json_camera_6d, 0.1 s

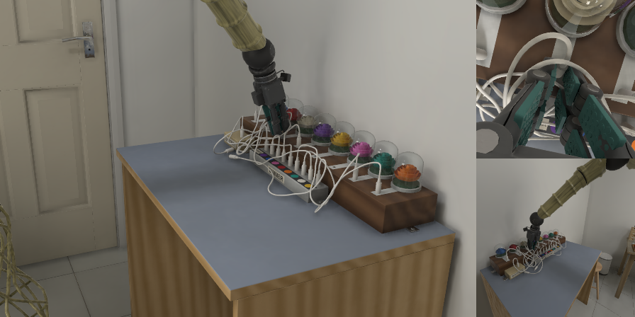R 119 -89 1630, 28 84 46, 42 32 -85, 11. Base. Camera 591, 1 -94 -35
{"arm": {"position": [0.119, -0.089, 1.630], "rotation": [0.861, -0.432, 0.267, 0.425, 0.325, -0.845], "gripper": 0.011}, "base": [0.000, 0.000, 0.000]}

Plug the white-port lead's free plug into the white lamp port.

{"arm": {"position": [0.112, -0.087, 1.627], "rotation": [0.888, -0.328, 0.322, 0.425, 0.323, -0.846], "gripper": 0.000}, "base": [0.000, 0.000, 0.000]}
